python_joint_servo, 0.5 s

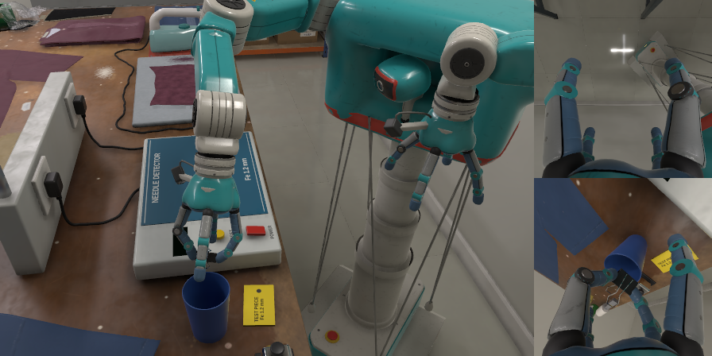R joints 96 29 -90 55 -85 57 103, 668 -85 146, 41 17 -90, -55 83 -9, 24, tips 0 -19 122, 76 0 122, 0 19 122, -76 0 122. L joints 105 57 -82 116 -69 84 -11, 378 148 219, 0 0 -100, 0 -100 0, 126, tips 0 73 123, 73 0 123, 0 -73 123, -73 0 123. Torso joints 478. Camera 1016 271 672, -65 -46 -61, -59 81 2
right.servo_j([1.670, 0.503, -1.566, 0.968, -1.486, 1.002, 1.801])
right.gripper.move(0.024)
right.move_thumb(0.000, -0.019, 0.122)
right.move_index(0.076, 0.000, 0.122)
right.move_middle(0.000, 0.019, 0.122)
right.move_ring(-0.076, 0.000, 0.122)
left.servo_j([1.825, 0.996, -1.424, 2.019, -1.211, 1.463, -0.199])
left.gripper.move(0.126)
left.move_thumb(0.000, 0.073, 0.123)
left.move_index(0.073, 0.000, 0.123)
left.move_middle(0.000, -0.073, 0.123)
left.move_ring(-0.073, 0.000, 0.123)
torso.move(0.478)

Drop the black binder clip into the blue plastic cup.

right.servo_j([1.684, 0.397, -1.570, 0.797, -1.507, 0.979, 1.894])
right.gripper.move(0.009)
right.move_thumb(0.000, -0.010, 0.118)
right.move_middle(0.000, 0.006, 0.116)
